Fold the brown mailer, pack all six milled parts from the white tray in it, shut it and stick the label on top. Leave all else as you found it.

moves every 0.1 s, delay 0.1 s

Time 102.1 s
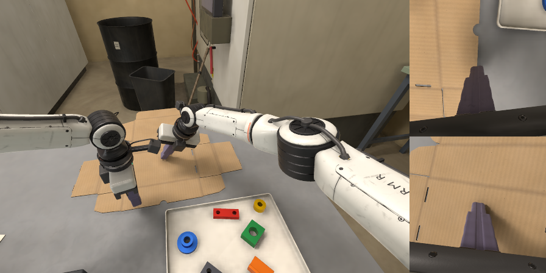C540 R461633377452584525587542526000e541556306 L452627323500600502534502406000e400531277 E490540

L503502495499508500500
hold
hold
hold
hold
hold
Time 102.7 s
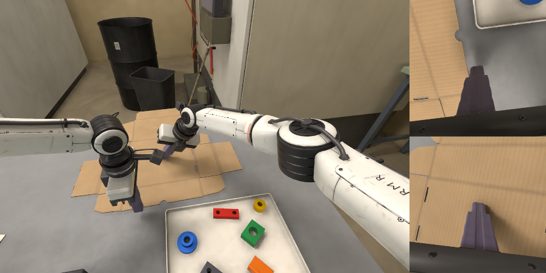C540 R461633377452584525587542526000e541556306 L454627320500600501520501402000e399531277 E490540

L499502503
hold
hold
hold
L499510502
L499518503
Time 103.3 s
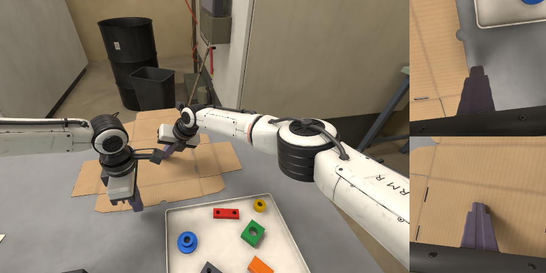C540 R461633377452584525587542526000e541556306 L454627321500600501520501402000e400531277 E490540

L499521503
L499517505
L498510509
L497504512
L498502509
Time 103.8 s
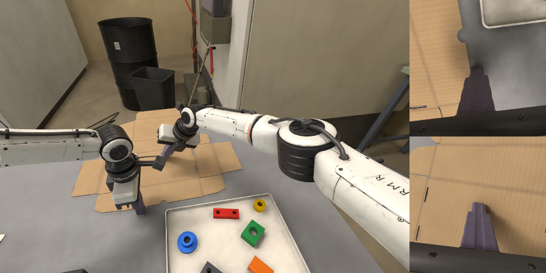C540 R461633377452584525587542526000e541556306 L453635323500600501520501402000e401536278 E490540

L499501507500500500500
L499500507e501496500
L499497507
L499493508
L499488508
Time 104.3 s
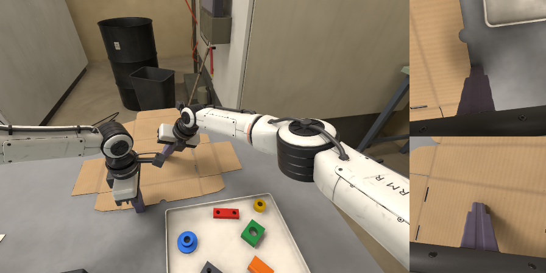C540 R461633377452584525587542526000e541556306 L453634324500600499520499402000e402536279 E490540

L499485510
L499483511
L499483513
L499483515
R501513495 L499485516
